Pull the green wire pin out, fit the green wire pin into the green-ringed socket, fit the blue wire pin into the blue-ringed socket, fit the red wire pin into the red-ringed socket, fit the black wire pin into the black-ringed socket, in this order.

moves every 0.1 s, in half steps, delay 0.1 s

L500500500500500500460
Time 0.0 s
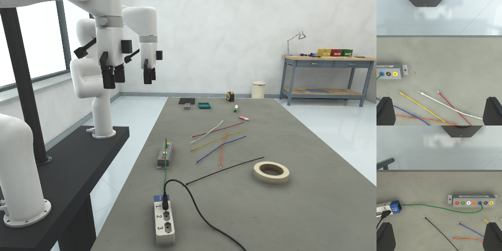C520 R445538436500600500504500600089e364502374 L459550518500600500504500600089e378494587

R500500500500504500500 L500502500500496500460
R499500497500512500500 L500506500500488500460
R500500486500524500500 L501516498500476500460
R499500470500538500500 L503524492500462500475
R498500447500552500500 L509530480500448500500
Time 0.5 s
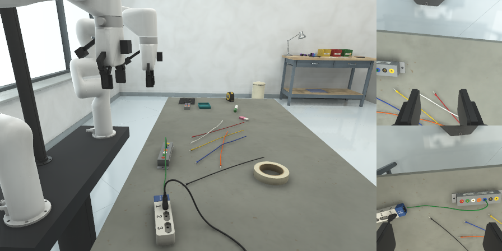C520 R445538434500600500517500599089e363502375 L459552518500600500492500600036e378494587

R497500427500560500500 L515534464500440500500
R499500410500566500500 L524538448500436500500
R499500400500568500500 L531540431500434500500
R497500396500568500500 L536540420498430499500
R496500393500568500500 L538540417500430500500
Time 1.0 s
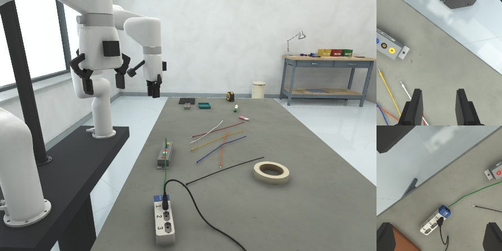C520 R444538412500600500567500574089e352505375 L465562505499600500440499580036e383493577

R496500393500570500500 L539540412498430499500
R497500391499568502500 L540540414499432497500
R496498393499570502500 L538542414498432499500
R498500394499568502500e487496525 L535538417498432499500
R498500401498570499500e493494524 L532540430500430500500
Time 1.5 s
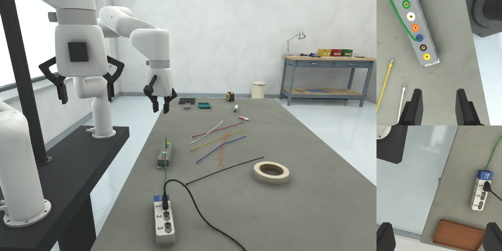C520 R443538385499600500598500520089e343506381 L474572483500600500404500529036e397495559

R497502413498570499500 L524540444500430500500
R498500436498568499500 L517540465498430499500
R499500456500566500500 L511538481499432497500
R500500476500560500500 L504534491499440497500
R501498488499554502500 L501534498498446499500
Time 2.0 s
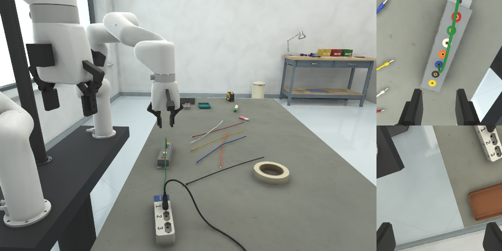C520 R442538366500600501591500459089e343504388 L479582472500600500406500467036e405501547

R501498498499542502500 L501526503498456499500
R500500500498528499500 L500514500500470500500
R500500500498516499500 L498508499500486500500
R499502502500506500500
hold
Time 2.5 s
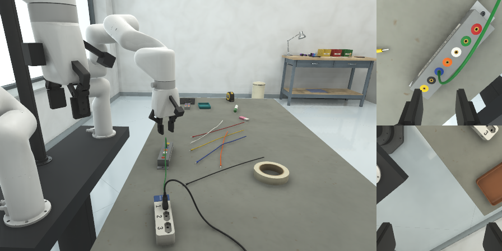C520 R442538366500600500575500434089e344502393 L479587472500600500419500442036e405502546

R498500499 L500498500500500500500
hold
L500502500
L500510500
L500520500
L500534500
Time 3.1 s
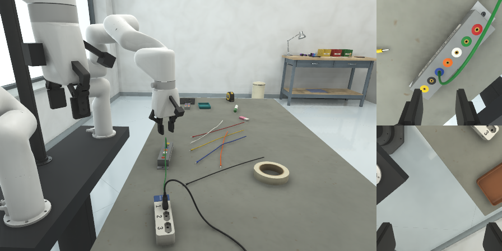C520 R442538366500600500576500434089e344502393 L479588472500600500419500442036e405502546

L500544500500500500482
L499552502e501508484
L500548500
L500538500
L500528500
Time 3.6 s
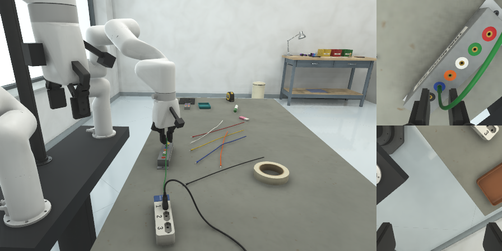C520 R442538366500600500576500435089e344502393 L479599472500600500419500442018e406503543

L500512500
L498506499
hold
hold
L500500500500498500482
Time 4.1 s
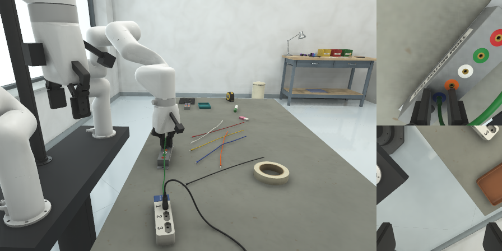C520 R442538366500600500576500435089e344502393 L479603472500600500419500442018e407504542

hold
L500500500500500500500
hold
hold
hold
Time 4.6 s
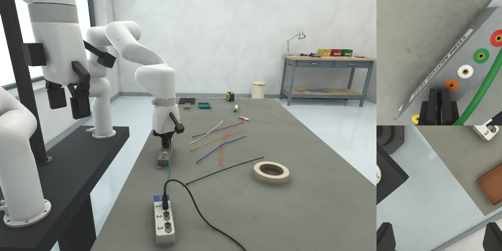C520 R442538366500600500576500435089e344502393 L479603472500600500419500441005e407504542

hold
L501498498
L501494498
L501490498
L503484499498500499500
L501476498
L500470500
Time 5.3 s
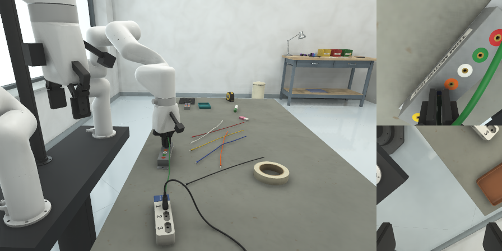C520 R442538366500600500576500435089e344502393 L479602472500600500419500441005e407504542

L500474500
L499486502502500501500
L499496502
hold
hold
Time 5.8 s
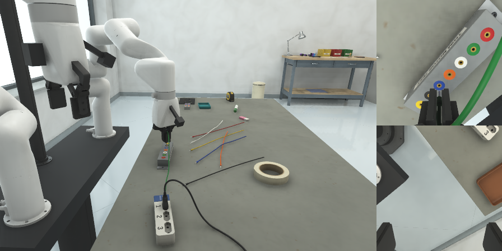C520 R442538366500600500576500435089e344502393 L479596472500600500419500441005e406503543

hold
L500500500
L501500496
L499500487
L498500472
L497500454
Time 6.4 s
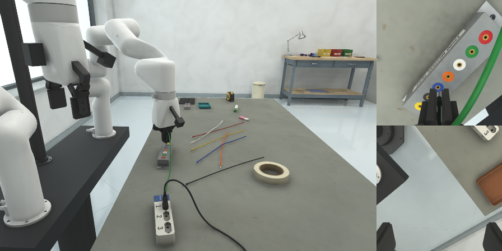C520 R442538366500600500576500435089e344502393 L479597471500600500419500441005e406503543

L499500446
L498502443
L499504453
L498506467
L500510486
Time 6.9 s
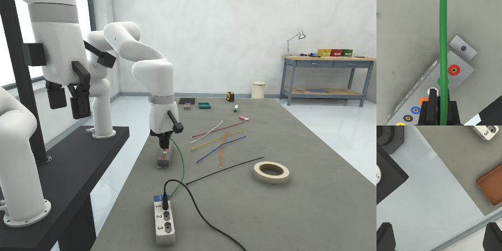C520 R442538366500600500576500435089e344502393 L478597458500600500419500441005e409509535

L502508494
hold
hold
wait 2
L499502502
L499504502
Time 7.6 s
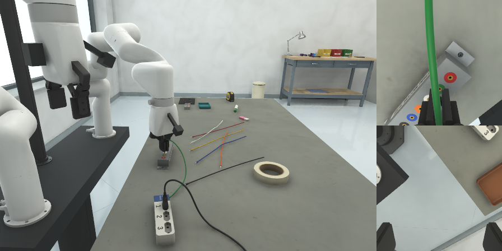C520 R442538366500600500576500435089e344502393 L478598456500600500419500441005e410510534

L499506502
L500506500
L499508502
L499508502
L499508502
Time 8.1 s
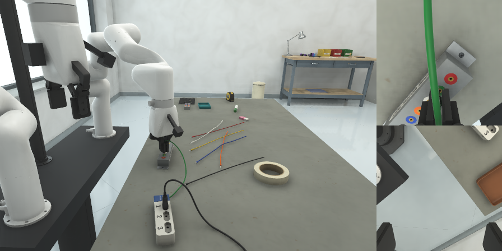C520 R442538366500600500576500435089e344502393 L478600457500600500419500441005e410510534

L499510502502500501500
L498512503
L498510503
hold
L498508503
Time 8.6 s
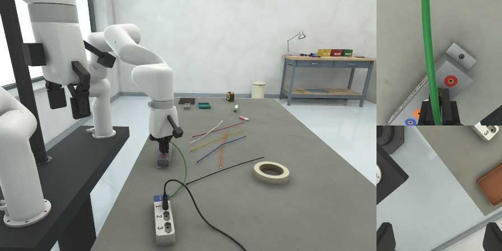C520 R442538366500600500576500435089e344502393 L478600456500600500419500441005e410510534

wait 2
L498510503
L497512505503500502500
L497516505
L495518507
L495520507
L495522507503500502500
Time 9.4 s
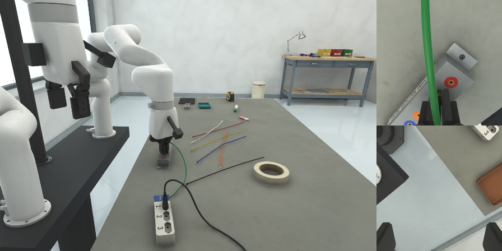C520 R442538366500600500576500435089e344502393 L478601456500600500419500441005e410510534

L495526507
L494528508
L494528508
hold
L494522508
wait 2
L495518507
L495514507
L498508503502500501500
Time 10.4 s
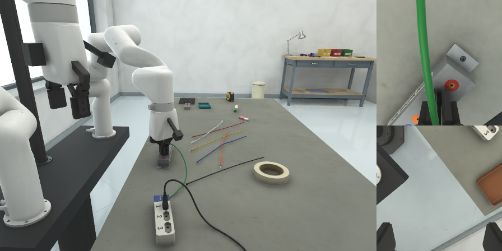C520 R442538366500600500576500435089e344502393 L478603456500600500419500441005e411511533

L499502502500500500500
L500498500
L503496499498500499500
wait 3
L500498500500500500514
hold
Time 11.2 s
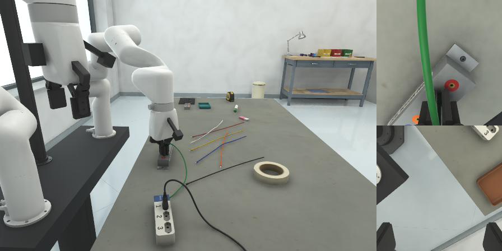C520 R442538366500600500576500435089e344502393 L478603456500600500419500442005e411510533

L500500500
L499502502
L499500502
L500492500
L500476500
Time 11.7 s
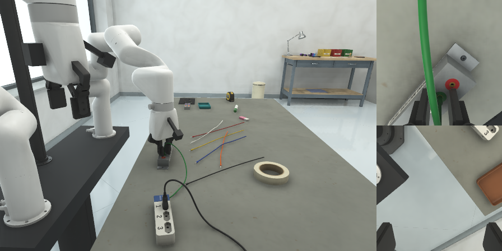C520 R442538366500600500576500435089e344502393 L478602457500600500419500442020e410510534

L500462500500498500500
L501450498500494500500
L503444499502488501496
L509450501502474501500
L519462501500460500500
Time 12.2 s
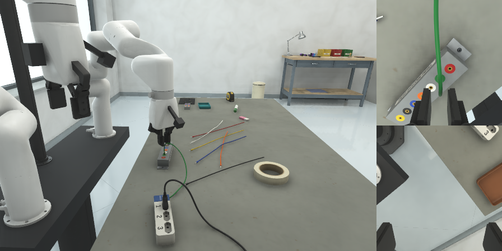C520 R442538366500600500576500435089e344502393 L479591457500600500423500436016e409509535

L531482504500448500500
L541492504500440500500
L550496505500434500500
L555500504499430502500
L558498504499430502500e525536474
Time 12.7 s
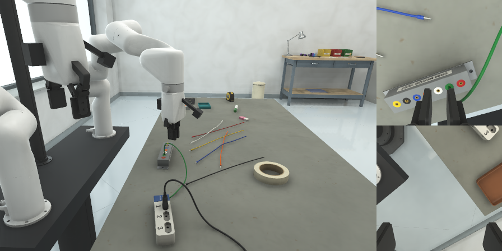C520 R442538366500600500576500435089e344502393 L489587457500600500465500406016e412512533

L559500507500430500500
L554502503500432500500
L555502504500432500500
L554502506500432500500
L544502504498434499500
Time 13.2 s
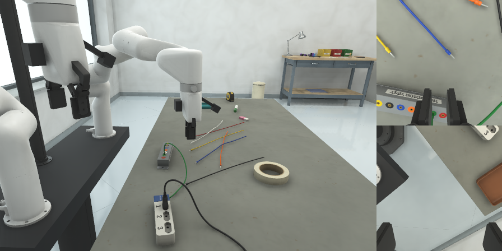C520 R442538366500600500576500435089e344502393 L504587459500600500528500404016e420522527

L535502502498434499500
L527504504500432500500
L516504501500438500500
L506502499500448500500
L503500499500464500500
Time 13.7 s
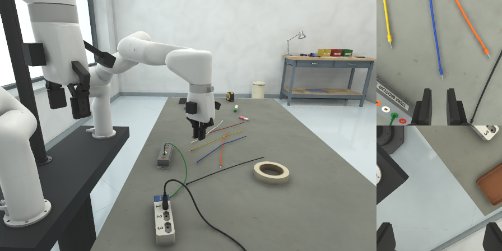C520 R442538366500600500576500435089e344502393 L511587459501600499576499435016e426531525

L500502500500478500500
L500502500500490500500
hold
hold
hold
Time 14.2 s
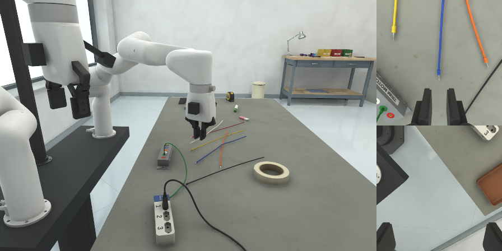C520 R442538366500600500576500435089e344502393 L511588459501600499585499447016e426531525

L500512500
L498524499
L498548499500502500500
L499562497500504500500
L500574500502504501500
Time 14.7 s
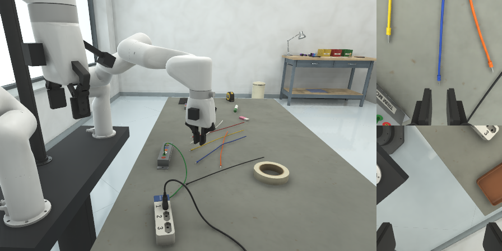C520 R442538366500600500576500435089e344502393 L511594459500600499584499446016e426531524

L500572500
L501558498500502500500
L501542498
L502526501
L502516501
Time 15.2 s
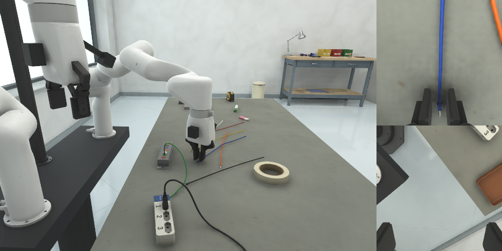C520 R442538366500600500576500435089e344502393 L511609459500600500583500444016e426534522

L498510499
L498506499
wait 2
L498506499500500500492
L498506499500500500492
L498506499500500500492
